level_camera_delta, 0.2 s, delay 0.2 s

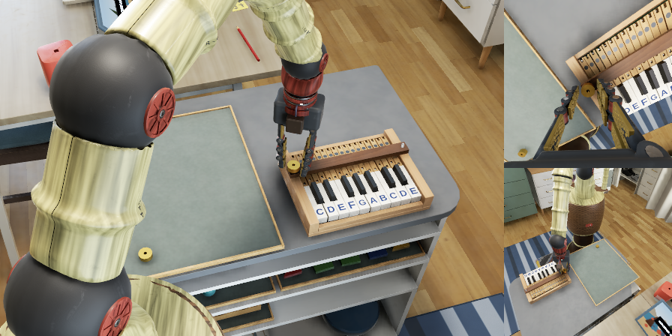R 95 945 857, -1 100 0, 97 0 -25, 36. Base. Camera 1754, 0 75 66, 100 -1 0

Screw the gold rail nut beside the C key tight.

R500500500500437501500
